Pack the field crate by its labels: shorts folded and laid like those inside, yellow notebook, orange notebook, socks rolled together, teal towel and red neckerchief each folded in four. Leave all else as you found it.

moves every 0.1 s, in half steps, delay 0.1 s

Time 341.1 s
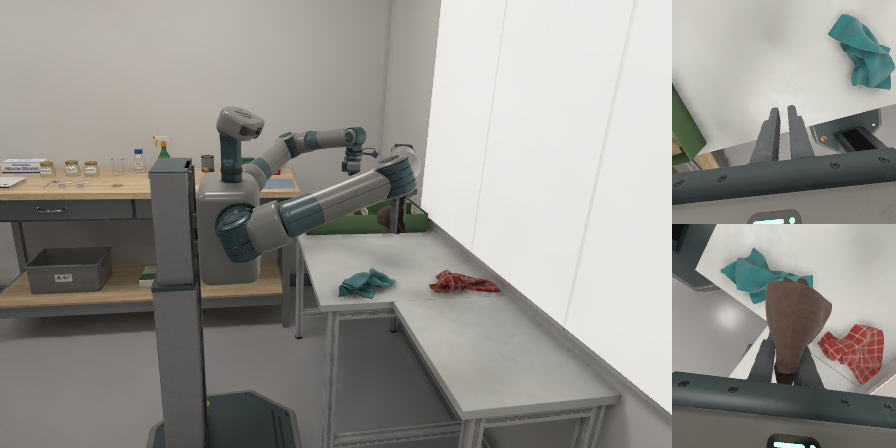C518 R563632636500600500577500564021e544564553 L525626703500600500505500400013e456577750

B502570504
B502571504
B502572505
B502571505
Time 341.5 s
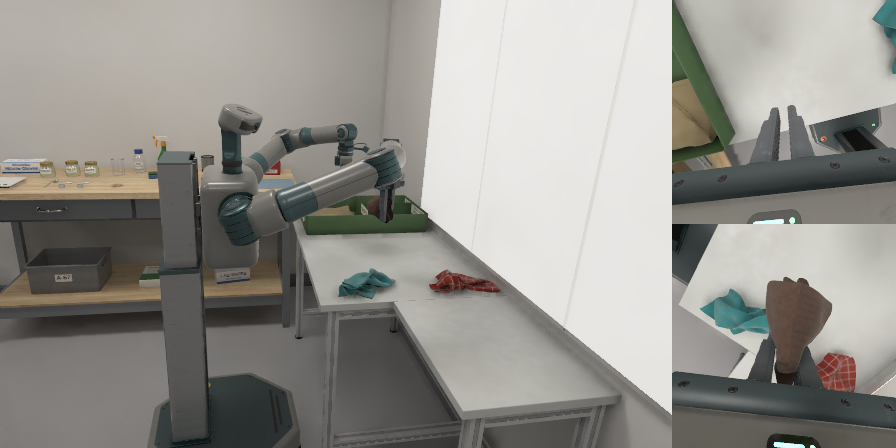C518 R556632667500600500576500565021e539564583 L517626734500600500506500400013e448577780

B502570504
B502568504
B502566504
B502563504
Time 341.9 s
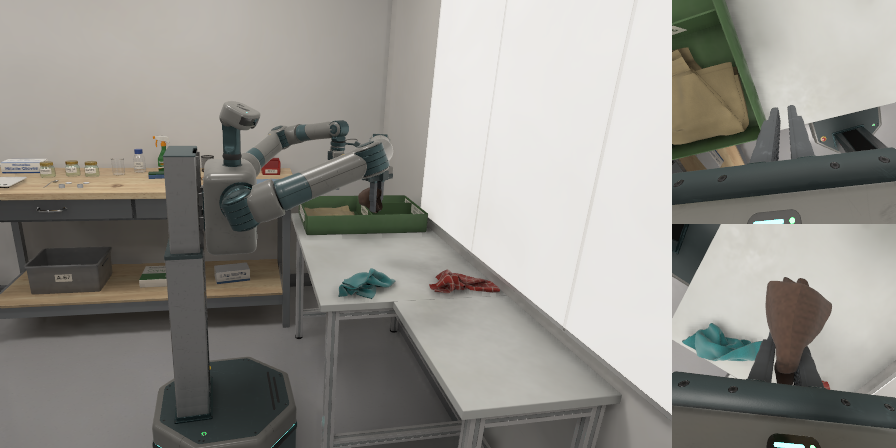C518 R549632698500600500576500566021e533564614 L510626765500600500507500400013e440577810

B502560504
B502556504
B502552503
B502547503
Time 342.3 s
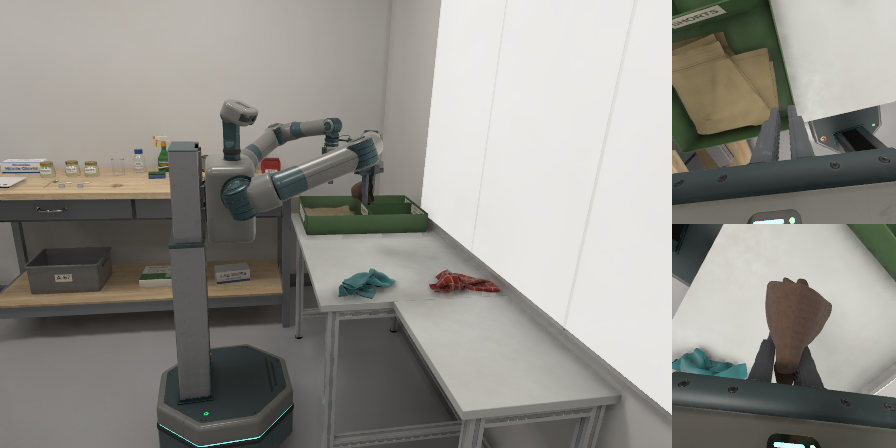C518 R543632725500600500575500566021e528564641 L503626792500600500508500400013e432577835

B501542503
B501536502
B501530502
B501524502
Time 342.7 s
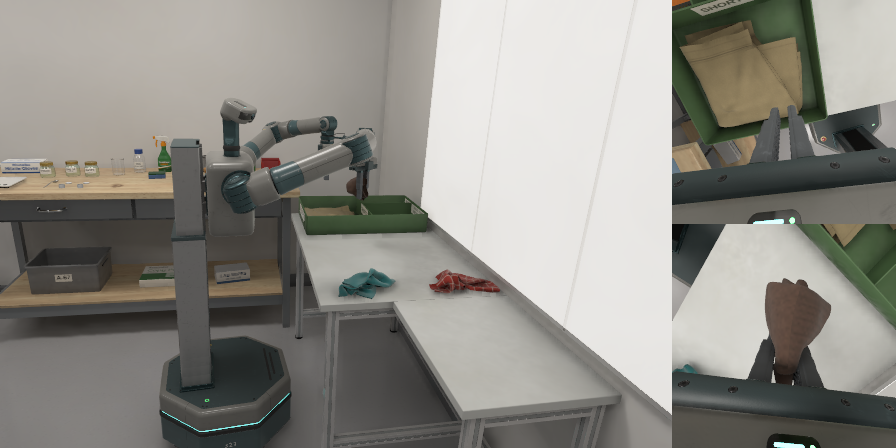C518 R538631746500600500574500567021e523564663 L497626812500600500509500400013e426577856

R499498496 B500518501
B500512500
hold
B503506502
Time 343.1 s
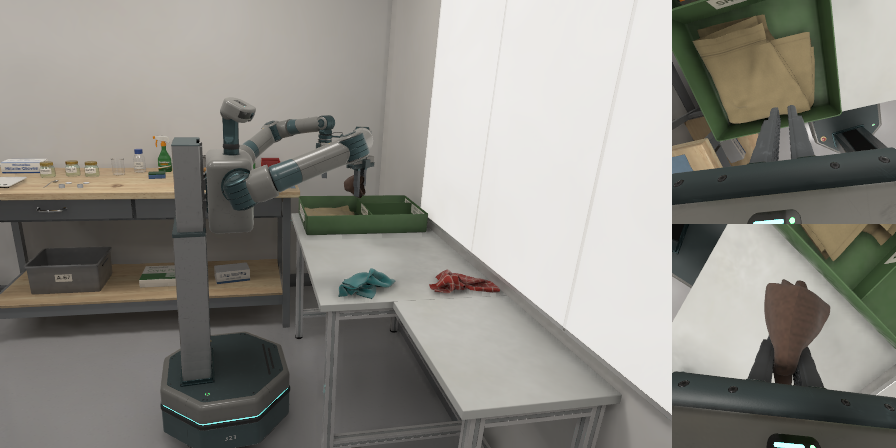C518 R536632753500600500574500567021e522564668 L495626819500600500509500400013e424577862

B508515504
B514527507
B519537510
B524546512
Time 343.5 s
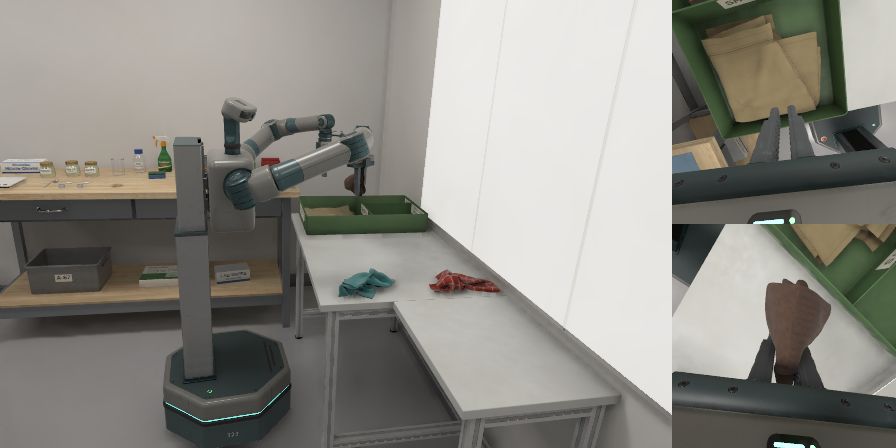C518 R537631760500600501573499568021e524564677 L495625825500600501510501401013e424577869

B527553513
B528557515
B529558515
B528556515
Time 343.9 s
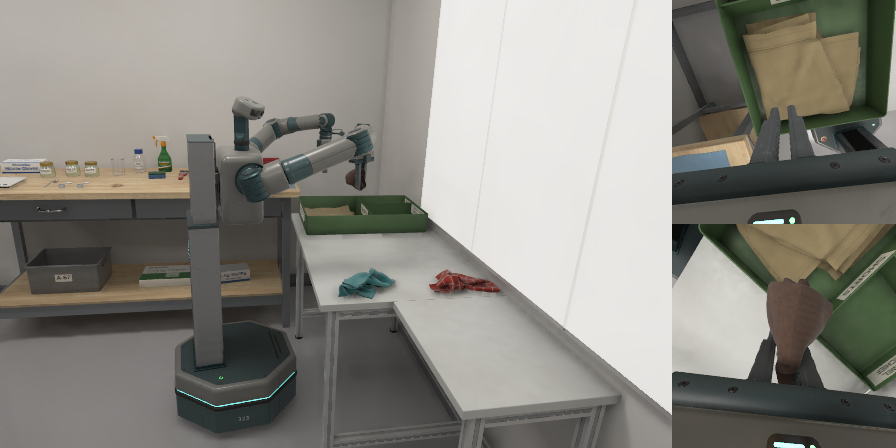C518 R539632791500600500570500571021e529564706 L495626854500600500515500401013e421577894

B526552514
B523545512
B519537510
B514527507
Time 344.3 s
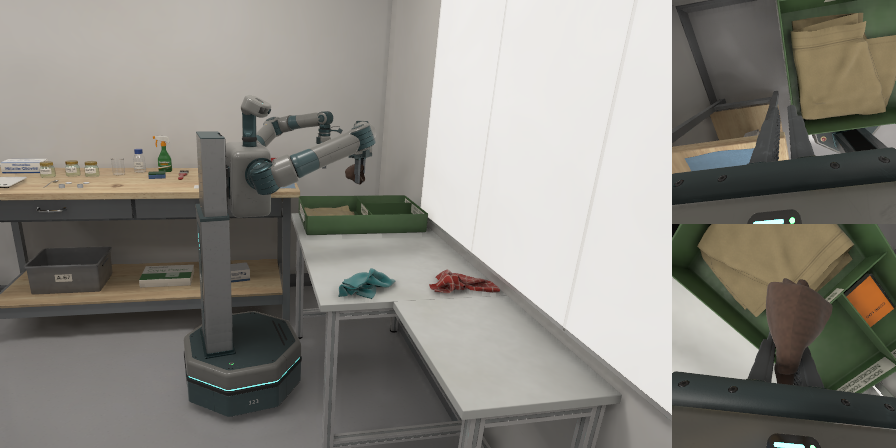C518 R540632824500600500567500574021e534564741 L493627886500600499519499402013e418577923

B508515504
hold
hold
hold
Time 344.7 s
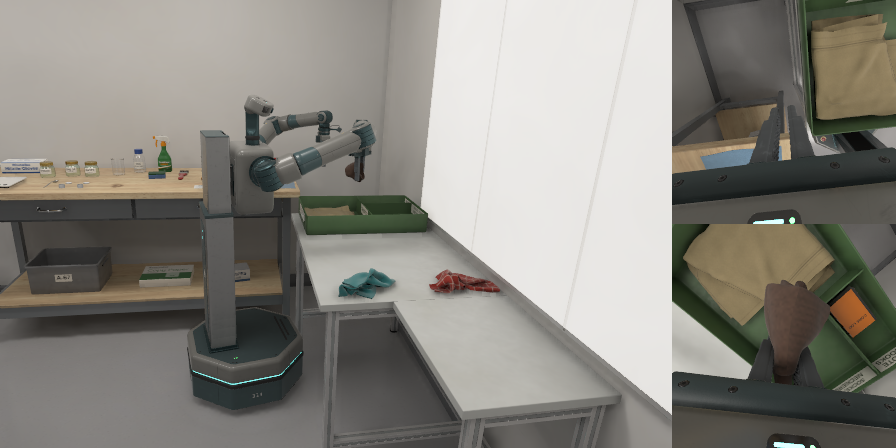C518 R540632832500600500566500575021e535564746 L492626893500600499520499402013e417576928

hold
hold
hold
hold
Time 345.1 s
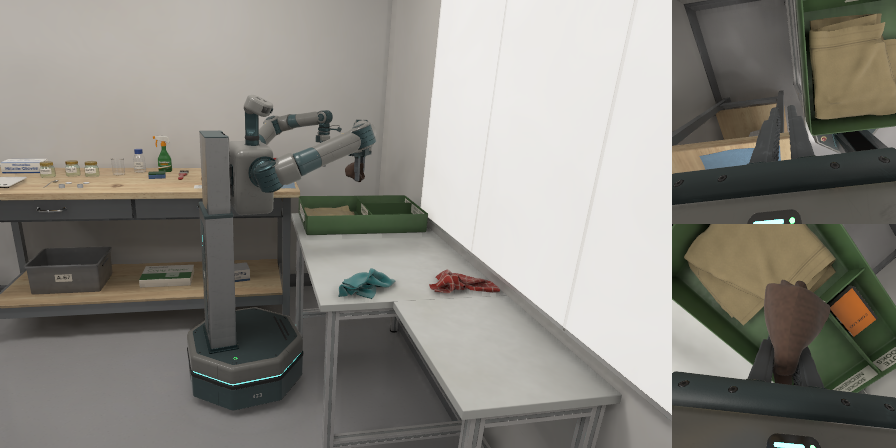C518 R540632832500600500566500575021e535564746 L492626893500600500520500402013e417577928

hold
hold
hold
hold
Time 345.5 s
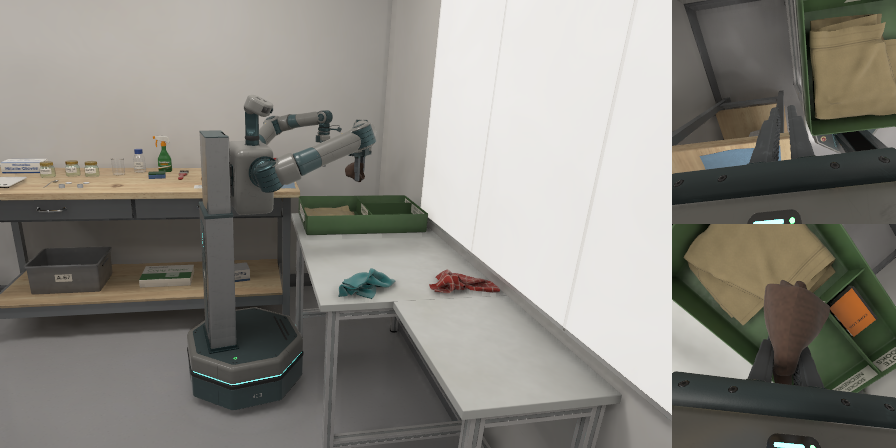C518 R540631831500600500567500575021e535564746 L492626892500600500520500402013e417577928

R505500495500516500500
R513500492500530500500
R519500491500542500500
R521500491500546500500
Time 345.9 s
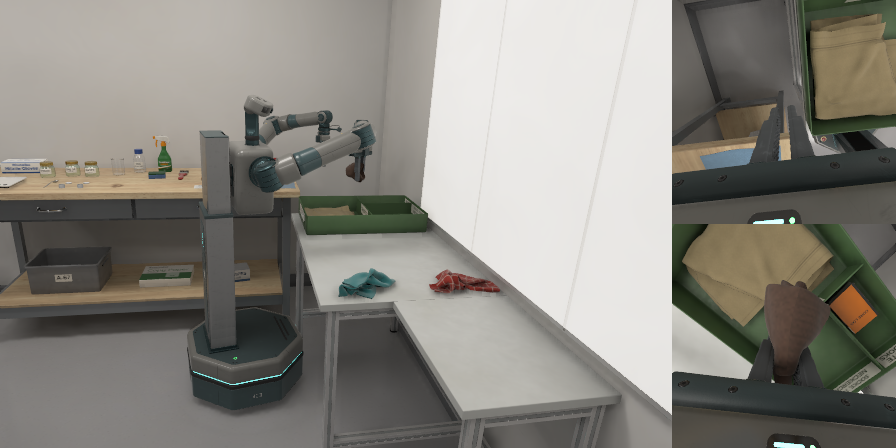C518 R540632831500600500572500570021e535564746 L492626893500600500520500402013e417577928

R521500491500548500500
R521500491502548500500e498494498
R521500491502548500500
R521500491502548500500
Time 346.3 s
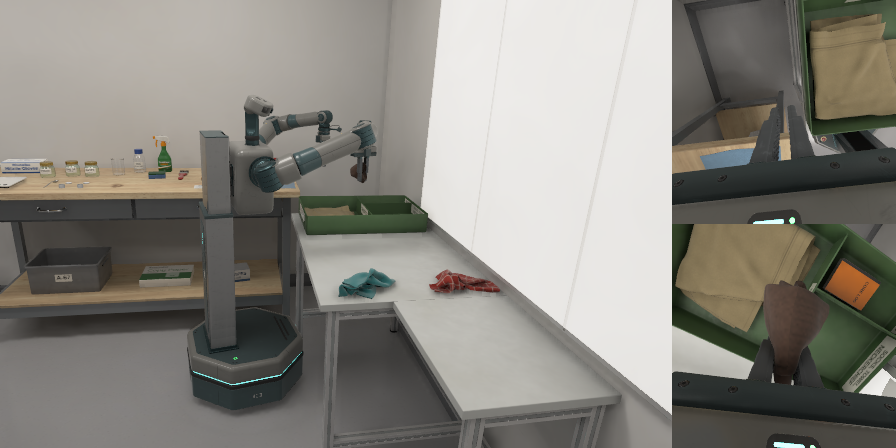C518 R544632830500600500588500548021e535564745 L492626892500600500520500402013e417577928

R521500491500548500500
R521500491500546500500
R521500491500546500500
R521500491500548500500e499498504
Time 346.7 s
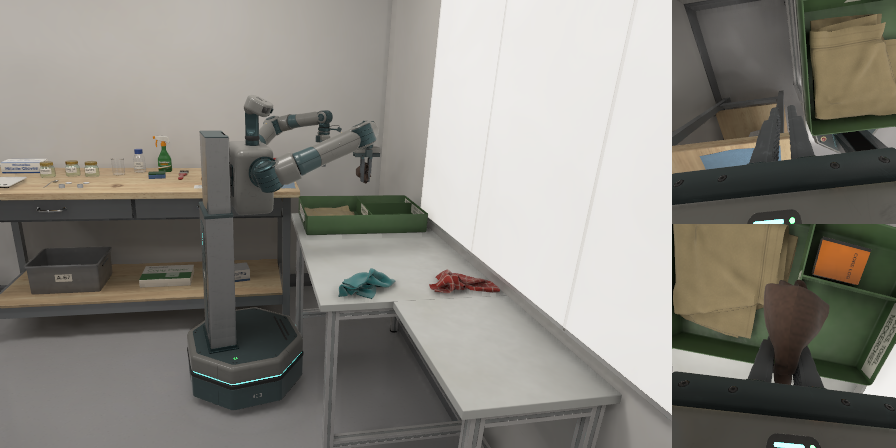C518 R548632829500600500597500523021e534563745 L492626892500600500520500402013e417577928

R521500491500548500500e497496505
R521500491500548500500e497496505
R521500491500548500500e499500504
R521500491500548500500e499500504
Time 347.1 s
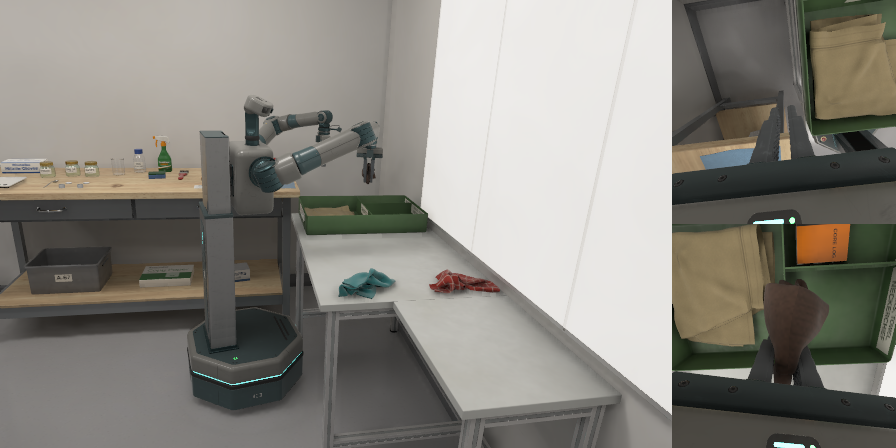C518 R552633828500600500600500496021e534562744 L492626892500600500520500402013e417577928

R521500491500548500500
R521502491500546500500
R521500493502546498500
R521500491502548498500
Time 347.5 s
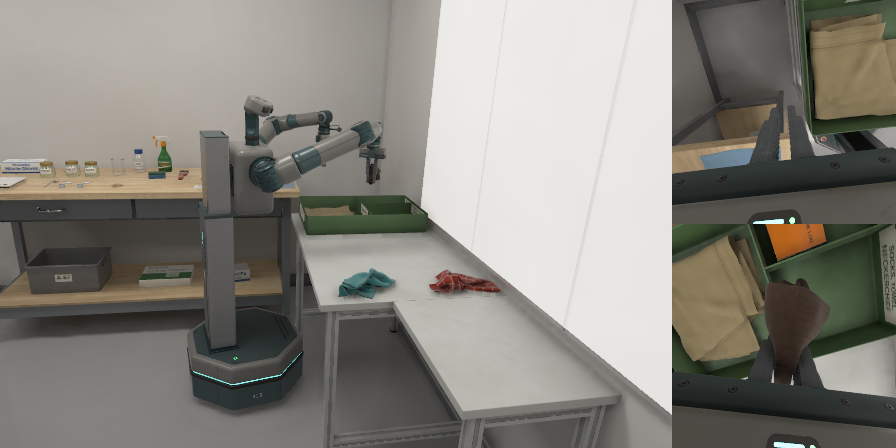C518 R555633827500600500595500469021e534561744 L492626892500600500520500402013e417577928

R523500491500548500500
R521500491500548500500e497500508
R520504495502546500500e497498506
R518504499505544495500
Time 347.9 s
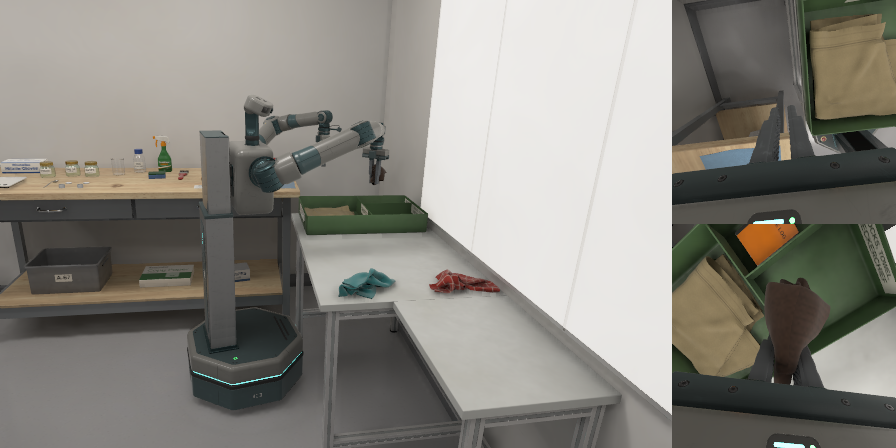C518 R559634826500600500583500444021e534561744 L492626892500600500520500402013e417577928

R518506501505542495500
R518506501507542495500
R518506501505542495500
R518506501507542495500
